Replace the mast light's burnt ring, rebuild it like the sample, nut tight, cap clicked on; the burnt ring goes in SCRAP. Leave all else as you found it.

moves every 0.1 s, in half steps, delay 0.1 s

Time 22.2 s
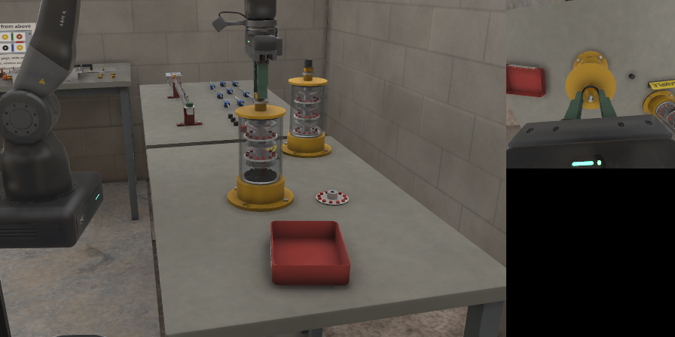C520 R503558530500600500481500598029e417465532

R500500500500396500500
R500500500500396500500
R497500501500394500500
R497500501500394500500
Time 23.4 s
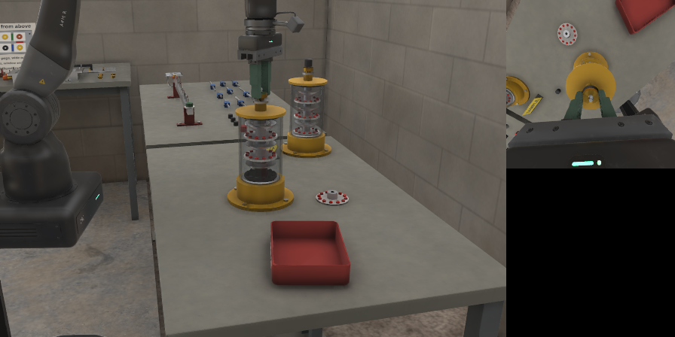C520 R503558530501600500457500410029e417465532

R497500501500480500500
hold
R498498499500508500500
R498498499500544500500
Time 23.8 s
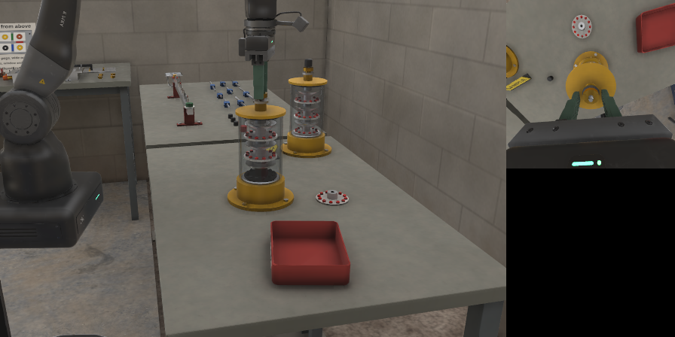C520 R503558530500600500483500401040e417465532

R498498499500584500500
R498498499500602500500
R497498501500604500500
R497498501500604500500
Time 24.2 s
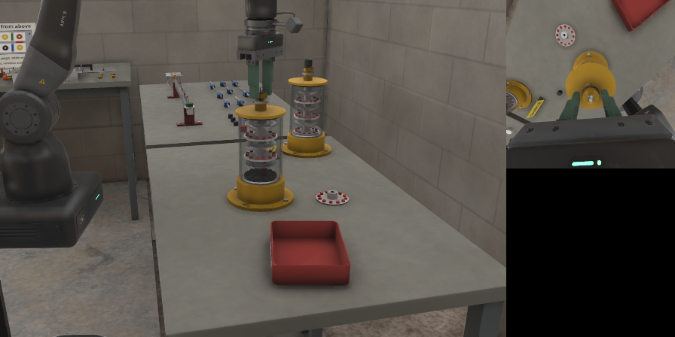C520 R503558530500600500443500418040e417465532

R498498499500604500500
R498498499500604500500
R497500501500606500500
R497500501500606500500
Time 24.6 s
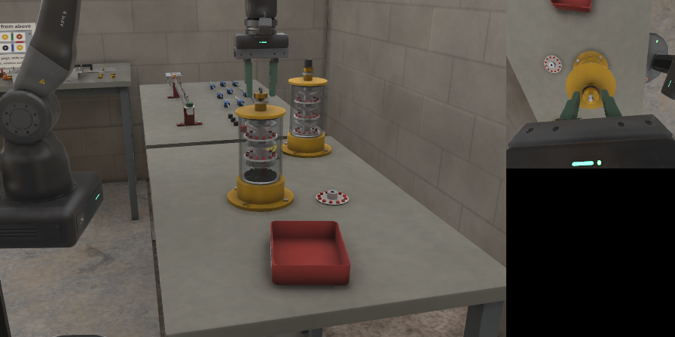C520 R503558530500600500400500493040e417465532

R498498499500604500500
R498498499500604500500
R498498499500604500500
R497498501500604500500
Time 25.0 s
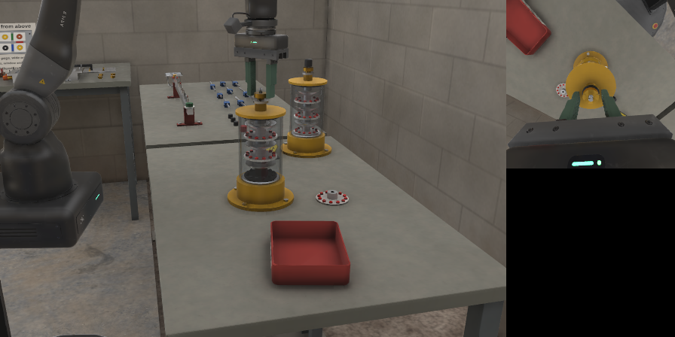C520 R503558530500600500426500567040e417465532

R497498501500606500500
R497500501500606500500
R498500499500604500500
R498498499500604500500
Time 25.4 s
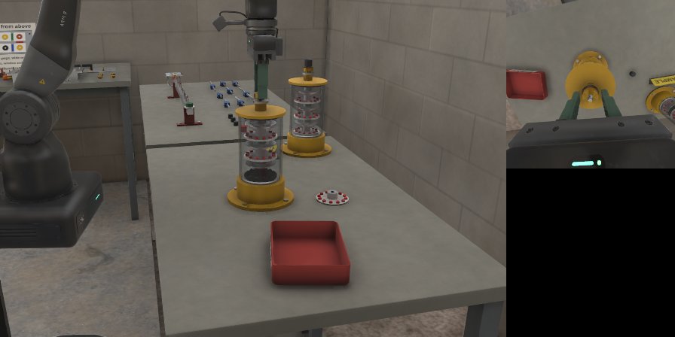C520 R503558530500600500497500600040e417465532

R498498499500604500500
R497498501500604500500
R496500499500604500500
R496498499501606498500
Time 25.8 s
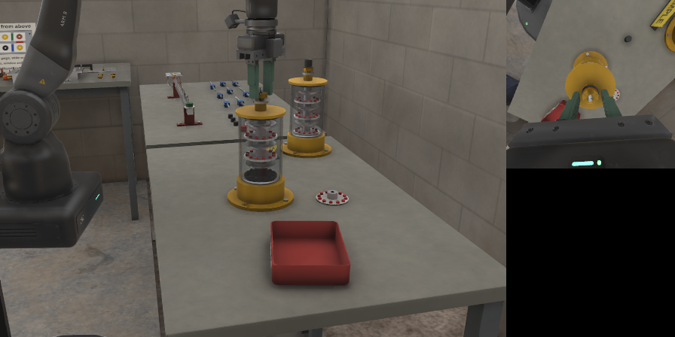C520 R503558530500600500569500572040e417465532

R498498499499606497500
R498498499500604500500
R497500501500604500500
R498498499500604500500
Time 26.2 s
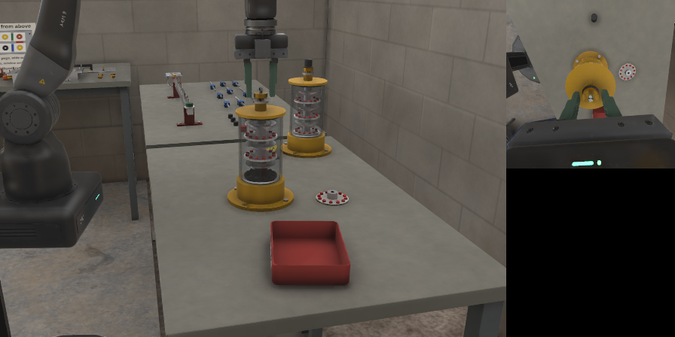C520 R503558530500600500599500511040e417465532

R498498499500604500500
R498498499500606500500
R497498501500598500500
R497498501500560500500
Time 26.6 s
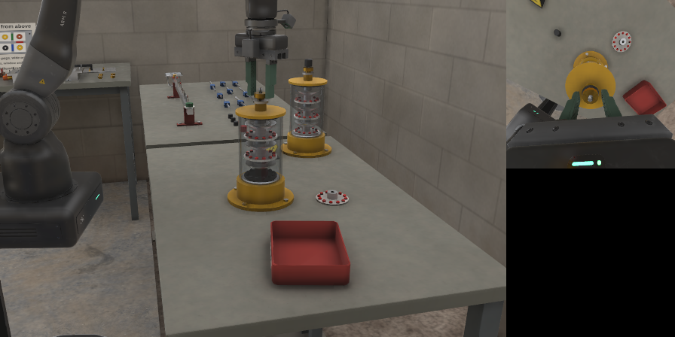C520 R503558530500600500570500429040e417465532

hold
hold
R498500499498500499478
hold
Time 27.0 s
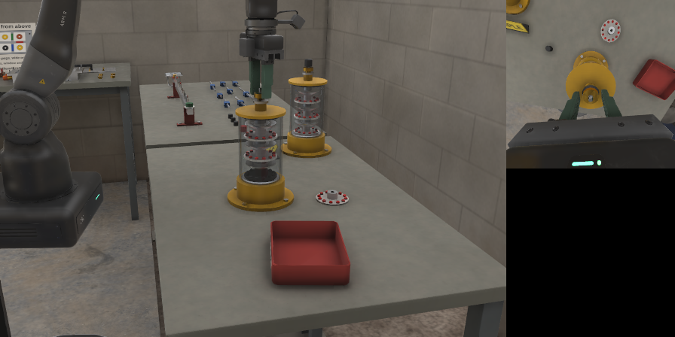C520 R503558530500600500549500413040e417465532

hold
hold
hold
hold
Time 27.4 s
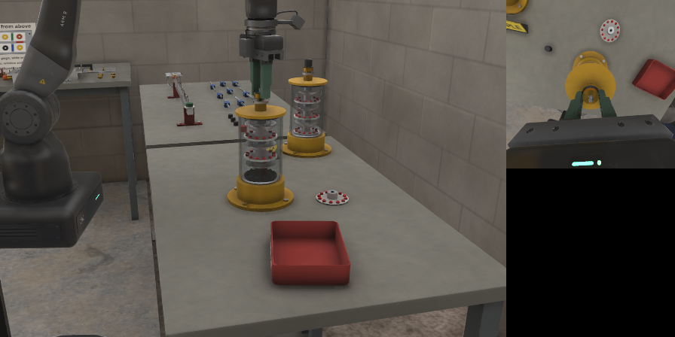C520 R503558530500600499549500413028e417465532

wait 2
R497498501500456500500
R497498501500410500500
R498498499502396501500
R498498499502396501500
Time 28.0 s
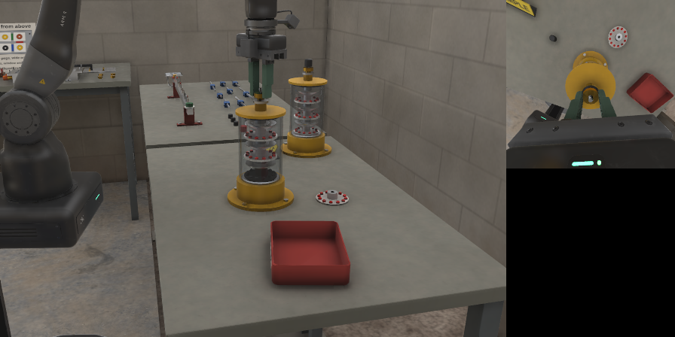C520 R503558530500600499568500426028e417465532

R498498499500396500500
R498498499500396500500
R498498499500394500500
R498498499500394500500
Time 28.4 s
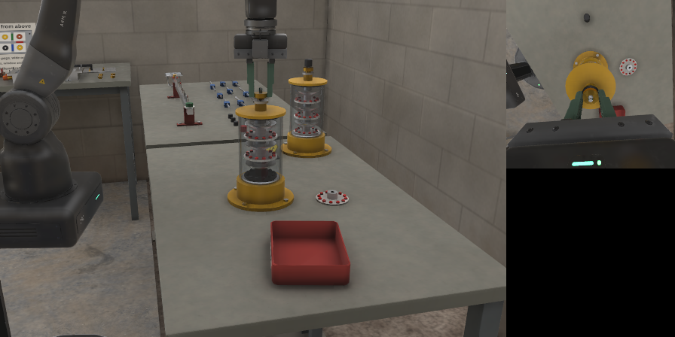C520 R503558530500600500600500497028e417465532

R498498499500396500500
R498498499500396500500
R498498499500394500500
R498498499500394500500
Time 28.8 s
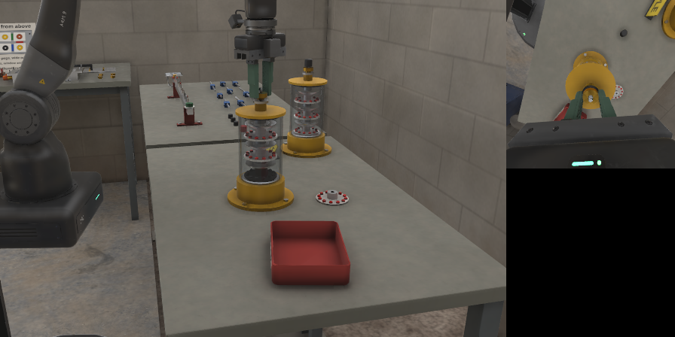C520 R503558530500600500565500576028e417465532

R498498499500396500500
R498498499500396500500
R498498499500394500500
R498498499500394500500
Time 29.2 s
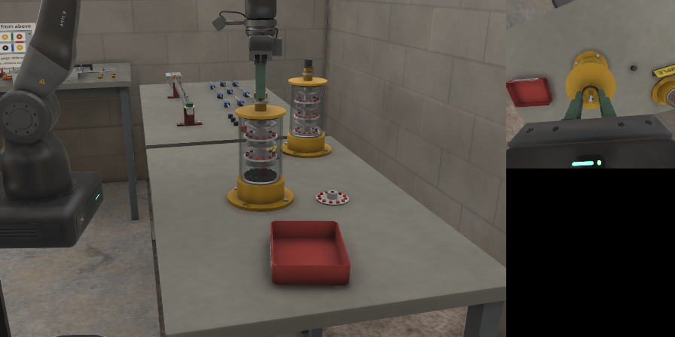C520 R503558530500600500490500600028e417465532

R498498499500396500500
R498498499500396500500
R498498499500396500500
R497498501500394500500
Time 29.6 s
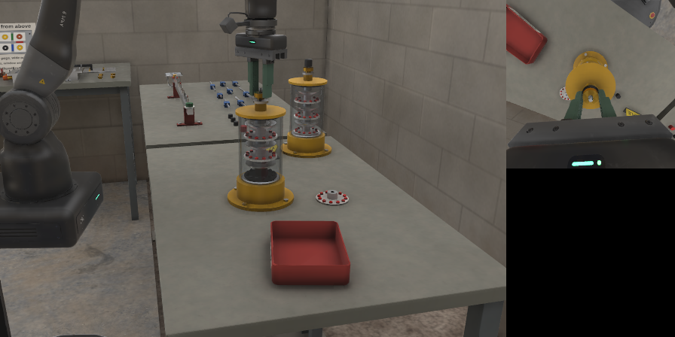C520 R503558530500600500422500562028e417465532

R497498501500394500500
R497498501500396500500
R497498501500396500500
R497498501500394500500
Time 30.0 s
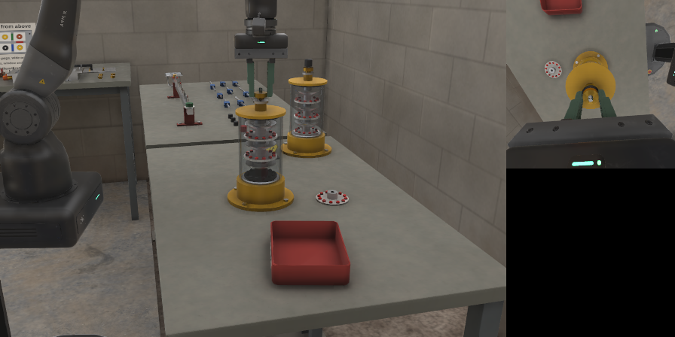C520 R503558530500600500401500487028e417465532

R497498501500394500500
R497498501500396500500
R497498501500396500500
R497498501500402500512
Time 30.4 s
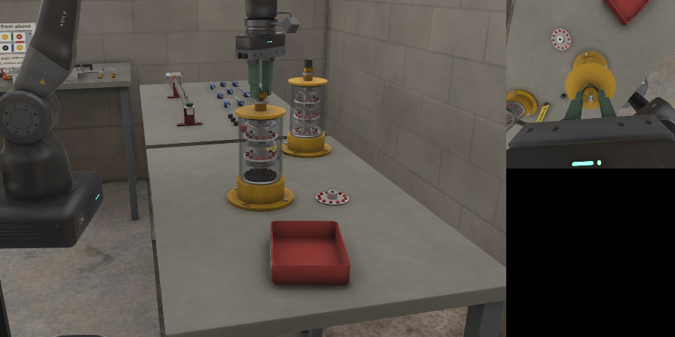C520 R503558530500600500433500426028e417465532

R497498501500438500500
hold
hold
R498498499500508500500
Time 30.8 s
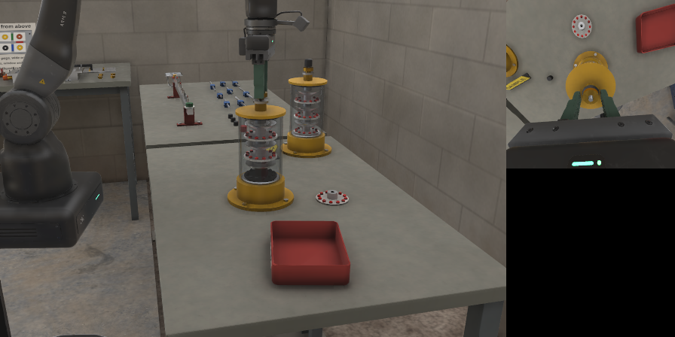C520 R503558530500600500484500401040e417465532

R498498499500544500500
R498498499500584500500
R498498499500602500500
R498500499500604500500
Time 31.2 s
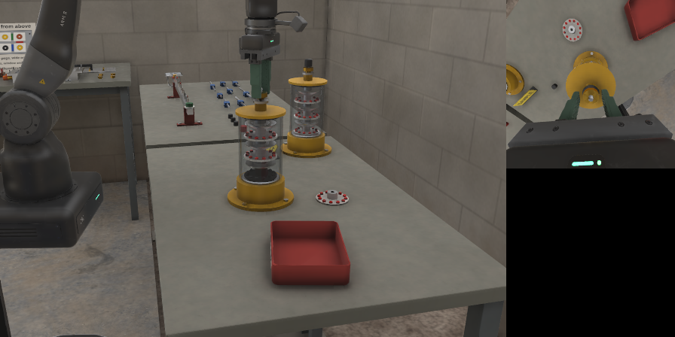C520 R503557530500600500461500408040e417465532

R497500501498604499500
R496498499498606499500
R497498501500606500500
R498498499501604498500
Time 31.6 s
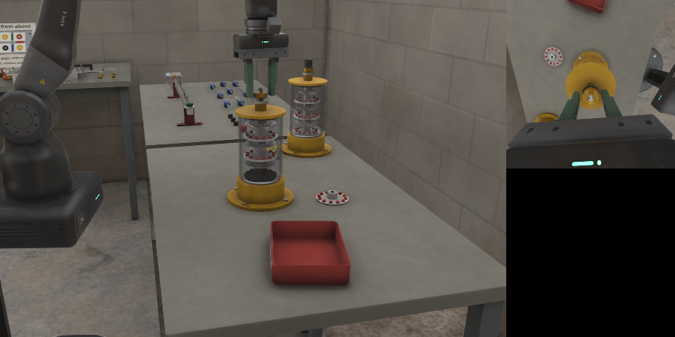C520 R503558530500600500404500473040e417465532

R498498499500604500500
R497498501500604500500
R498500499500604500500
R498498499500606500500
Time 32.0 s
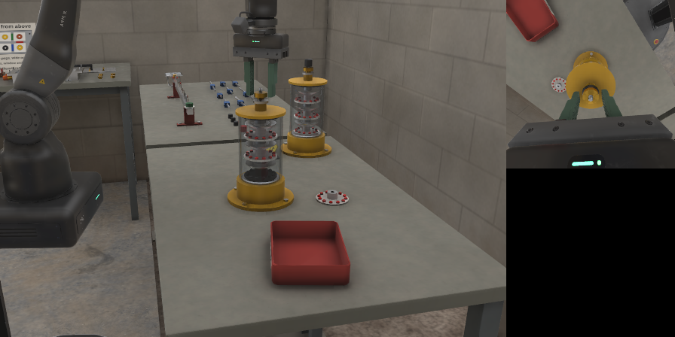C520 R503557530500600500414500550040e417465532

R497498501500606500500
R497500501500604500500
R498500499500604500500
R498498499500604500500
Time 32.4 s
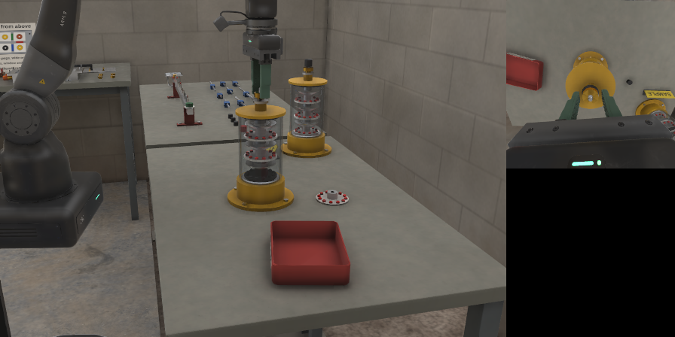C520 R503558530500600500467500594040e417465532

R497498501500604500500
R497498501501604498500
R497498501501606498500
R497498498500606500500
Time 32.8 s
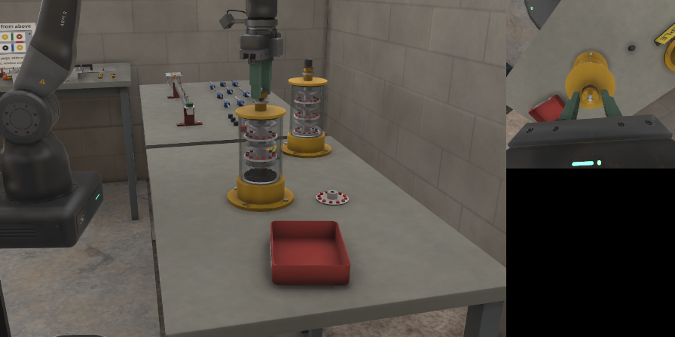C520 R503558530500600500553500585040e417465532

R498498499500604500500
R498498499500604500500
R497498501500604500500
R497500501500604500500
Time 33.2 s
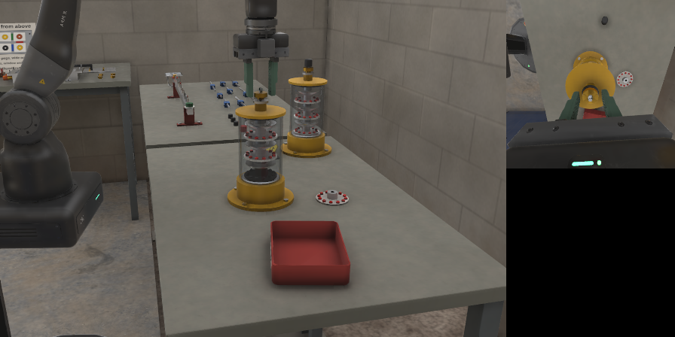C520 R503557530500600500598500521040e417465532

R498500499500604500500
R498498499500606500500
R498498499500606500500
R497498501498598499500
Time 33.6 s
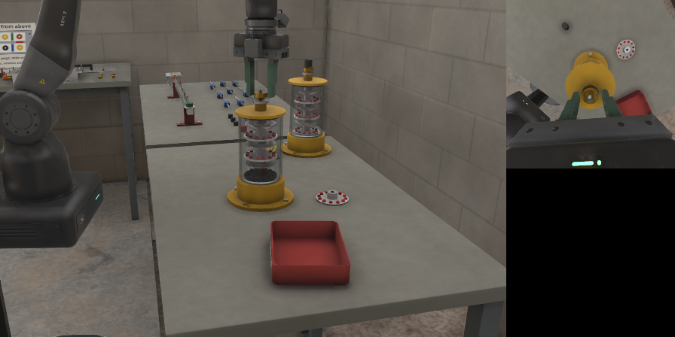C520 R503558530500600500588500453040e417465532

R497498501498560499500
R497498501500520500500
hold
R498500499500500500478
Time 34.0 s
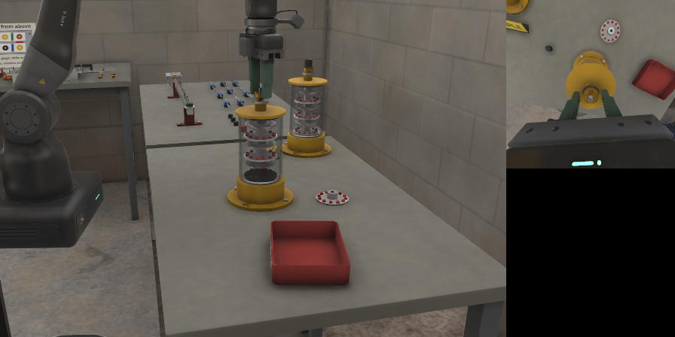C520 R503557530500600500549500413040e417465532

hold
hold
hold
hold
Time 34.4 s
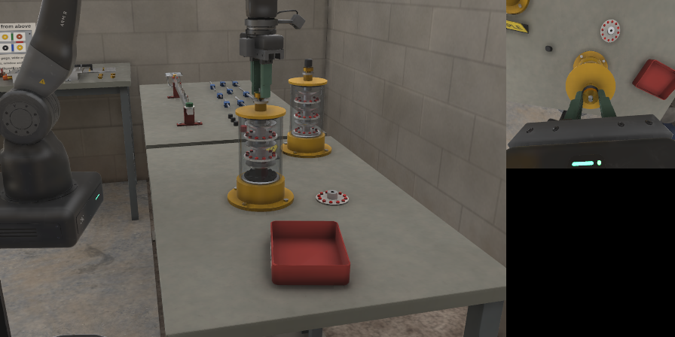C520 R503558530500600500549500413027e417465532

hold
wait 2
R498498499501454498500
R498498499501410498500
R498498499500398500500
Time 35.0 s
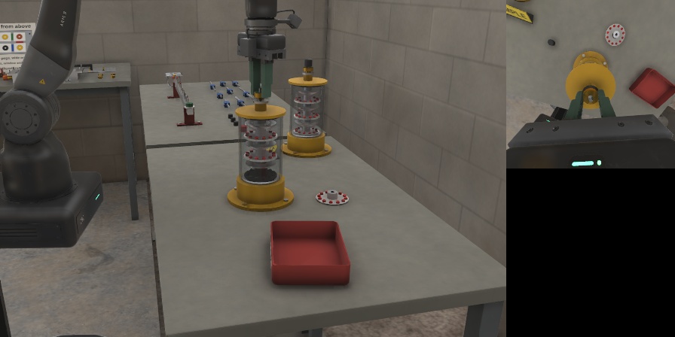C520 R503558530500600500561500420027e417465532

R498498499500396500500
R498498499500394500500
R498498499500396500500
R498498499500396500500
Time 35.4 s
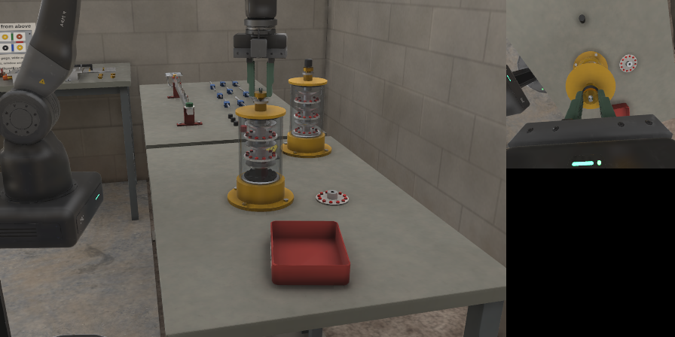C520 R503558530500600500600500497027e417465532

R498498499500394500500
R498498499500394500500
R498498499500396500500
R498498499500396500500
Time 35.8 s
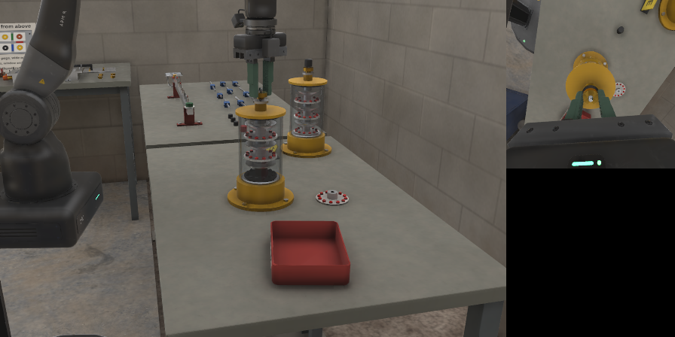C520 R503557530500600500571500570027e417465532

R498498499500396500500
R498498499500396500500
R498498499500394500500
R500498500500394500500
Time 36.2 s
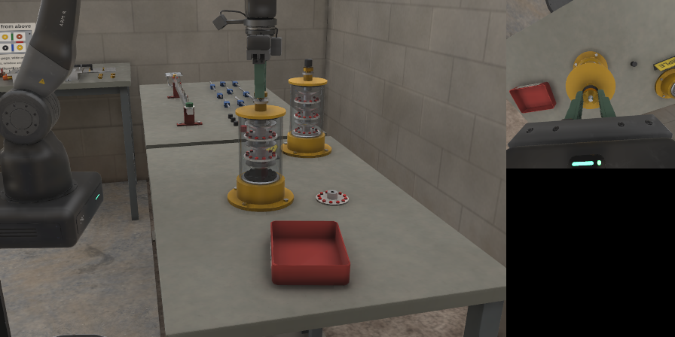C520 R503557530500600500510500599027e416465531

R500498500498396499500
R500498500498396499500
R500498500500394500500
R500498500500394500500
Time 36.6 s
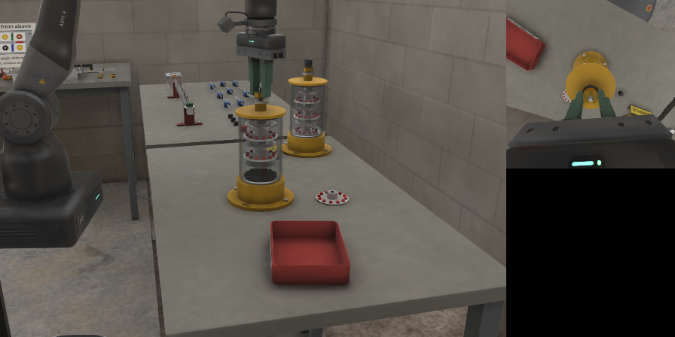C520 R503557530500600500428500570027e417465532

R499498502498396499500
R499498502500396500500
R499498502500394500500
R497498501500394500500
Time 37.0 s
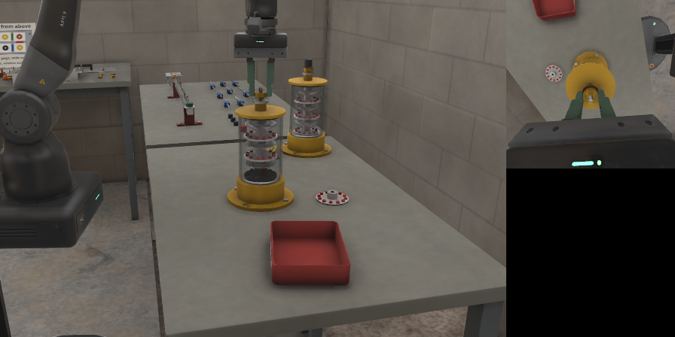C520 R503557530500600500400500507027e417465532

R497498501500396500500
R497498501500396500500
R497498501500394500500
R497498501500394500500
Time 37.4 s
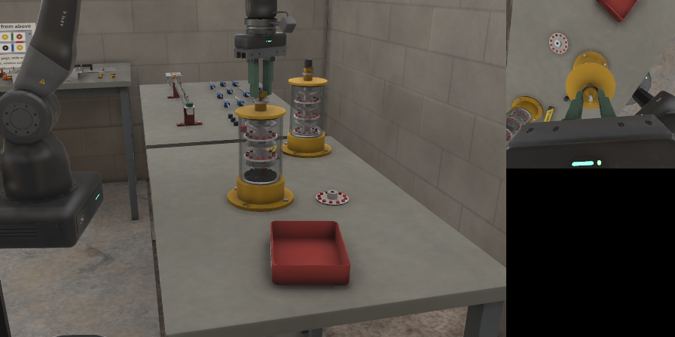C520 R503557530500600500433500426027e417465532

R497498501500402500513
R497498501500440500500
R497498501500480500500
hold
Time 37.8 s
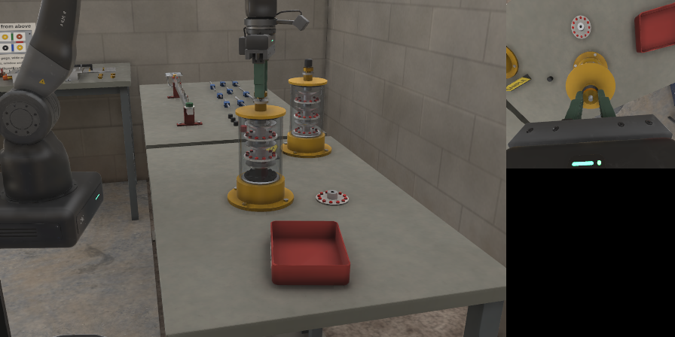C520 R503557530500600500483500401033e417465532

hold
hold
R498498499500508500500
R498498499500544500500
R498500499500584500500
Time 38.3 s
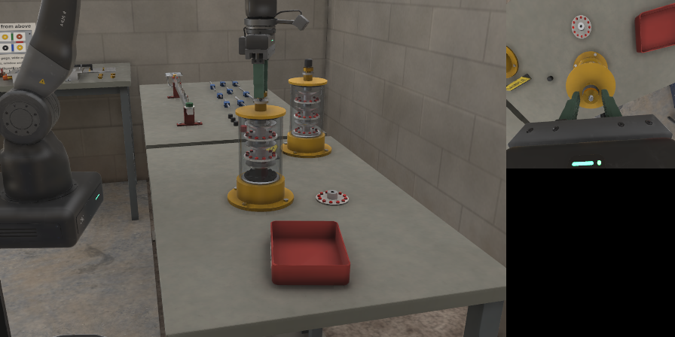C520 R503557530500600500481500402040e417465532

R497500501500602500500
R497498501501604498500
R497498501501604498500
R497498498500604500500
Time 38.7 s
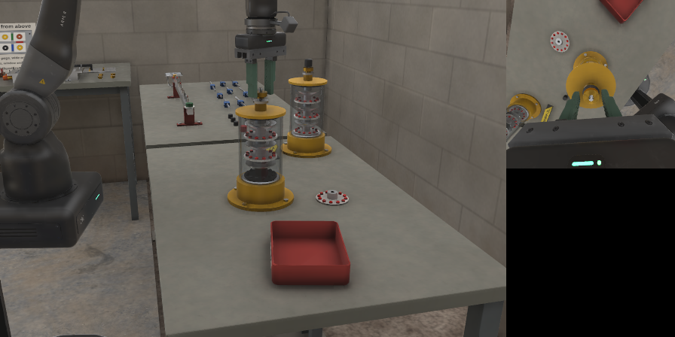C520 R503557530500600500422500438040e417465532

R498498499500604500500
R498498499500606500500
R497498501500606500500
R497500501500604500500
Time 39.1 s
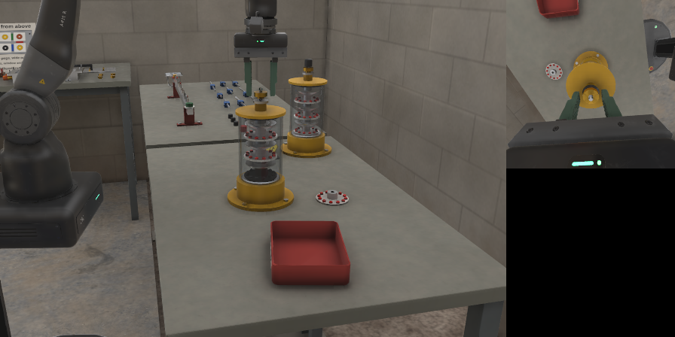C520 R503557530500600500401500513040e417465532

R498500499500604500500
R498498499500604500500
R498498499500604500500
R497498501500604500500
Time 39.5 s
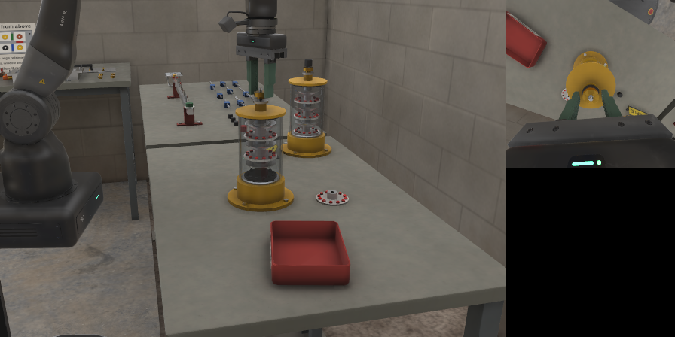C520 R503557530500600500440500580040e417465532

R497498501500606500500
R497498501500606500500
R498500499500604500500
R498500499501604498500
